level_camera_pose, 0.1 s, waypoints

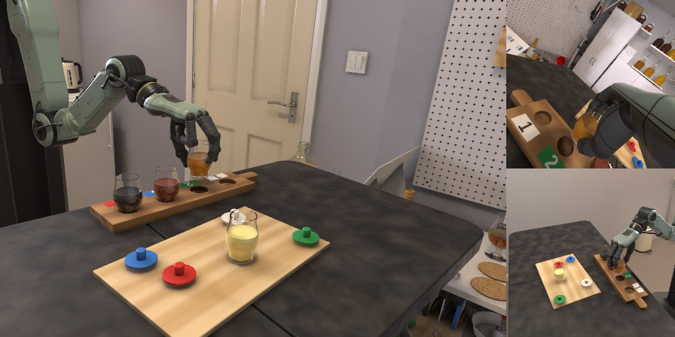R -106 259 810, 30 94 -15, 84 -34 -41, 50, tips 20 20 149, 30 89 150, 8 89 150, -13 52 68. Camera 1293, 2 32 95, 100 -7 0
R473565452530594485584466459050t500500500i500500500m500500500r500500500

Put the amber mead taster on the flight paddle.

R473571455530594485585467458035t501513499i499494499m500494499
